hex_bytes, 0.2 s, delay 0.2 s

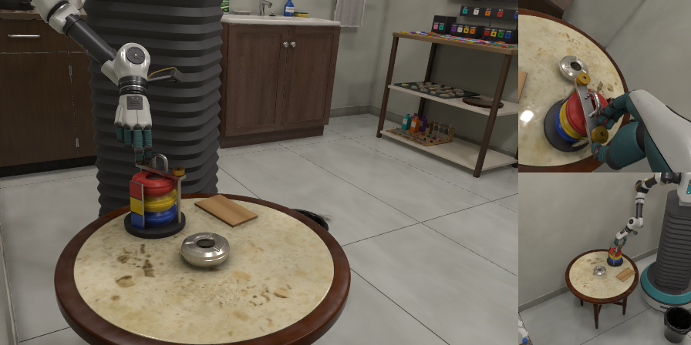R -245 373 970, -1 100 -1, 27 -1 -96, 27, tips 15 26 124, 24 68 125, 6 68 125, -10 41 61, -21 38 56. Base. Camera 1030, 2 38 93, 100 -6 0

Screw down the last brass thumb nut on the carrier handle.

8047FD7FD800800800B818008008008008008008008008007FA80080F7FC7FB810800800800
